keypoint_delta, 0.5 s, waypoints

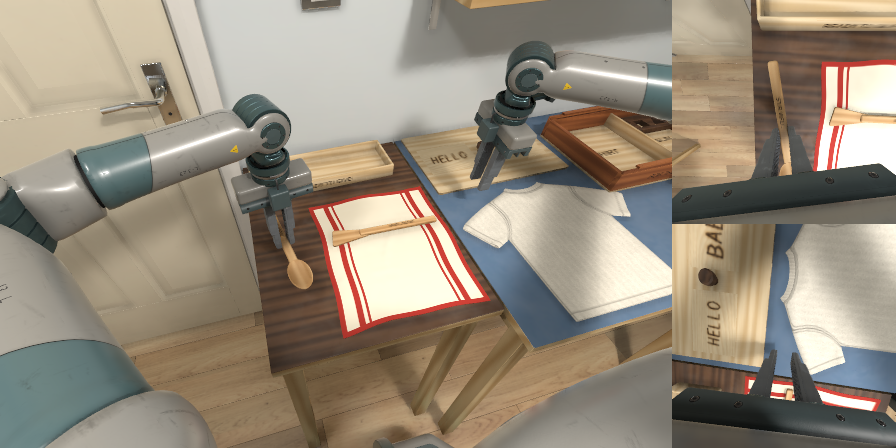R 318 517 612, -2 100 8, 23 8 -97, 26. L -116 532 456, 0 100 0, 91 0 42, 16. Base. Camera 598, -1 73 68, 100 2 0

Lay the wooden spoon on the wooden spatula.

R501501501499500500499500500 L604491539477500502524500496 B500500500
